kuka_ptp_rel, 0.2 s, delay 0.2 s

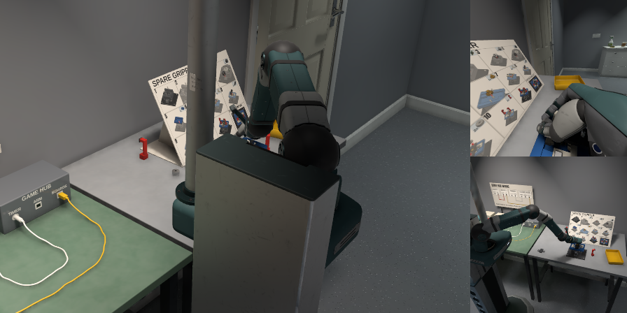R joints -42 73 74 -22 59, 591 528 109, 1 70 -71, 100 -2 -1, 2, tips 15 32 124, 17 52 125, 7 45 63. Torso joints 830. Base. Camera -867 -459 1017, 72 49 -49, 59 -81 6

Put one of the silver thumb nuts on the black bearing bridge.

PTP_REL {A1 0.08, A2 -1.55, A3 1.11, A4 0.41, A5 -0.05}
GRIP(0.0)
SET_thumb({thumb_x -0.2, thumb_y -2.0, thumb_z 0.3})
